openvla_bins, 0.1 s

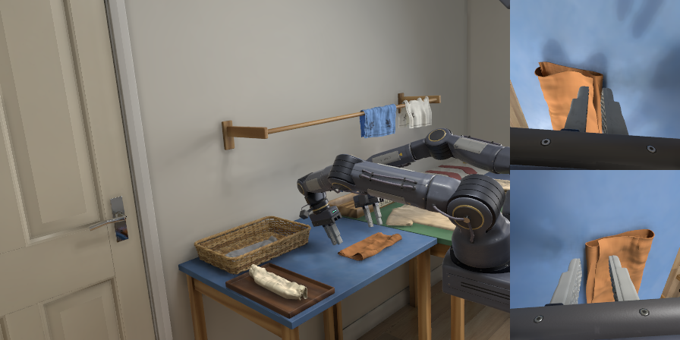R 465 206 1702, 20 96 -20, 63 -28 -72, 31. L 290 251 1556, 44 90 2, -51 23 83, 14. Base. Camera 631, -9 -98 -20

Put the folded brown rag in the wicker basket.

129 128 128 129 118 132 120 129 128 127 134 137 132 120 128 128 128
